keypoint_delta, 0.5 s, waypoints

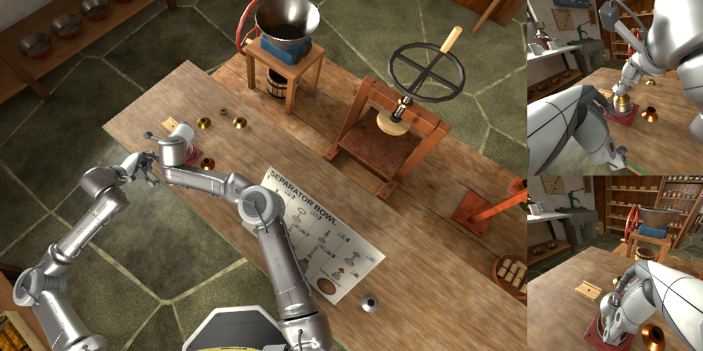R -324 1031 618, -43 87 24, 51 2 86, 31, tips 14 18 124, 17 82 125, 7 48 68, -11 47 60. L -370 1024 478, 50 87 3, 7 0 -100, 42, tips 12 -11 130, 16 -91 132, 7 -47 80, -11 -43 71. Base. Camera 1155, 0 91 41, 100 0 0

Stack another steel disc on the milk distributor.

R501539500502499504497499497t500499501i500500501m500500500r500500500 L501499499499501496499501505t500500500m500500500r500500499 B500500500
